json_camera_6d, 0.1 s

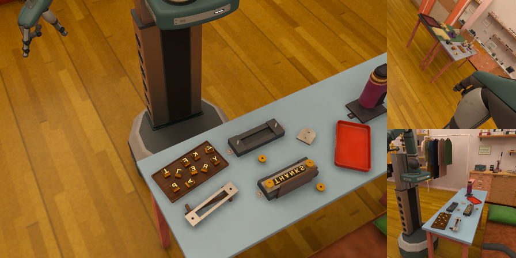R -393 -228 1042, 1 60 80, -72 56 -41, 72, tips 15 -12 123, 16 105 124, 6 44 74. Camera 1894, -1 -59 -80
{"arm": {"position": [-0.393, -0.228, 1.042], "rotation": [0.698, 0.567, -0.437, -0.716, 0.565, -0.411], "gripper": 0.072, "thumb": [0.015, -0.012, 0.123], "index": [0.016, 0.105, 0.124], "middle": [0.006, 0.044, 0.074]}}

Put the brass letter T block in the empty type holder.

{"arm": {"position": [-0.385, -0.218, 1.048], "rotation": [0.692, 0.561, -0.455, -0.722, 0.556, -0.412], "gripper": 0.069, "thumb": [0.015, -0.009, 0.124], "index": [0.016, 0.102, 0.125], "middle": [0.006, 0.043, 0.075]}}
